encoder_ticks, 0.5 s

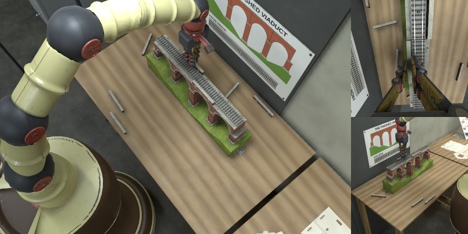R joints -6 22 27 79 0 52 -84, 666 61 234, 0 0 -100, -100 1 0, 9. Torso joints 258. Base. Camera 223 -429 1298, 22 31 -93, 78 -63 -3
1985,2297,2350,2948,2045,2640,1093,9,258,0,0,2048

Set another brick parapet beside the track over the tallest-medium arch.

1986,2299,2352,2948,2046,2635,1092,19,258,0,0,2048
